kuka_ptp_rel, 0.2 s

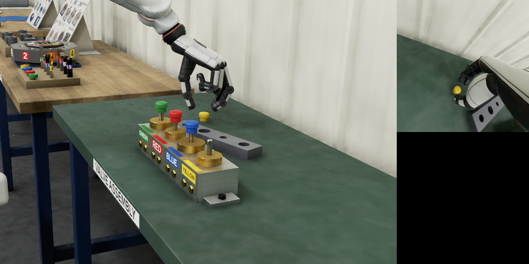R joints 19 19 94 -39 42 35, 684 -262 901, 0 0 -100, 69 -72 1, 43, tips 22 35 177, 33 98 178, 9 99 178, -14 57 93, -30 56 84. Torso joints 378. Base. Camera -371 -1202 1275, 71 64 -31, 68 -73 3

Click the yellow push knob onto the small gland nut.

PTP_REL {A1 0.00, A2 0.69, A3 1.00, A4 -0.68, A5 -1.73, A6 1.90}
GRIP(32.5)
SET_thumb({thumb_x -0.2, thumb_y 6.0, thumb_z 0.0})
SET_index({index_x 0.1, index_y -4.9, index_z 0.0})
SET_middle({middle_x 0.0, middle_y -5.0, middle_z 0.0})
